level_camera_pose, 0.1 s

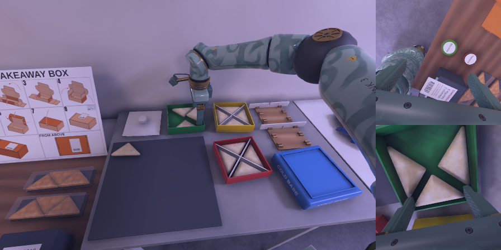R 36 426 482, 0 100 0, -11 0 99, 87. L -463 315 -69, 1 100 -1, -35 1 94, 110. Base. Head -21 46. Camera 470, 0 71 70, 100 0 0
R509606371500600500489500599087 L384579233501600499465501594110 B500500500 E500500

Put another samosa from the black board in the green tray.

R510608371500600500489500599084 E501500
